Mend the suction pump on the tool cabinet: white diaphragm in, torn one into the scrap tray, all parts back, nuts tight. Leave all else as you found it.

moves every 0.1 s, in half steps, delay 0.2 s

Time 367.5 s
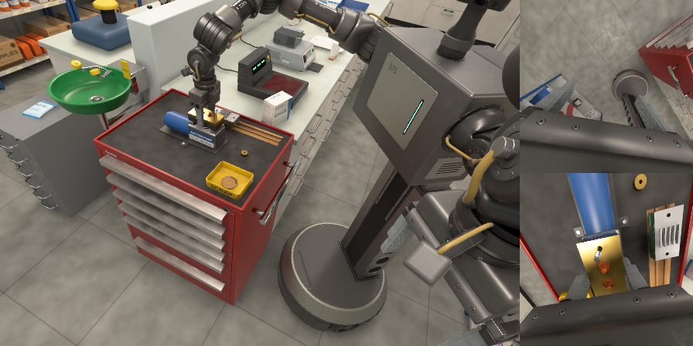C546 R470648448500600500543500590054e512556489 L556582282500600500479500598110e619512292

hold
R500502500500500500517
hold
hold
hold
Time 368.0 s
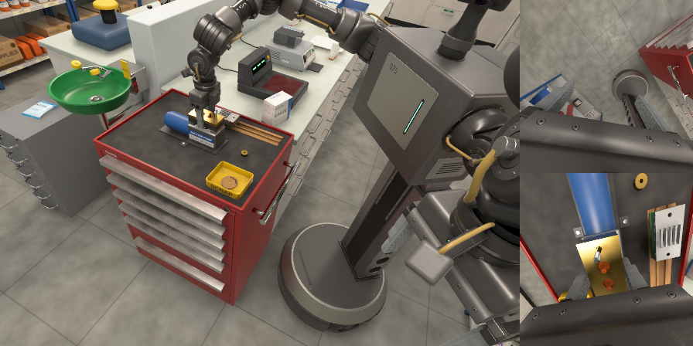C546 R470648448500600500543500590055e512556489 L556582282500600500479500598110e619512292

hold
hold
R501490502
R501470502
R500448500
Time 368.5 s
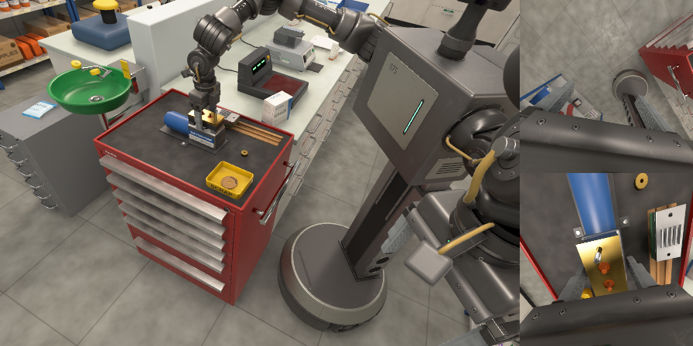C546 R470648448500600500543500590071e512556489 L556582282500600500479500598110e619512292

R502432499
R503424501
R503422508500498500500
R509440523500498500508
